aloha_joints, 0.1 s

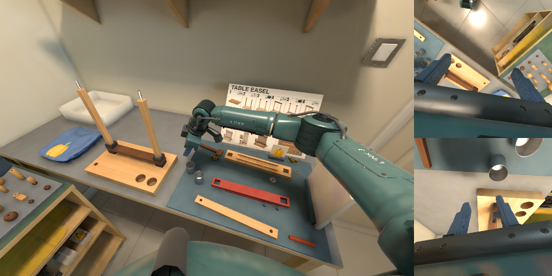R joints 75 20 -85 75 -103 63 159, 572 -13 124, 22 32 -92, -96 25 -15, 47. L joints 125 73 -84 124 -57 115 -121, 290 301 409, 0 0 -100, 0 100 0, 110. Torso joints 400. Base. Camera 112 -14 575, 74 -13 -66, -17 -99 0
[2.179, 1.277, -1.468, 2.163, -1.000, 2.013, -2.112, 1.00, 1.317, 0.341, -1.492, 1.310, -1.806, 1.103, 2.767, 0.42, 0.400, 0.000, 0.000, 0.000]

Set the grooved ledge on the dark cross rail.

[2.179, 1.277, -1.468, 2.164, -1.000, 2.013, -2.112, 1.00, 1.456, 0.446, -1.694, 1.339, -1.634, 1.055, 2.716, 0.42, 0.400, 0.000, 0.000, 0.000]
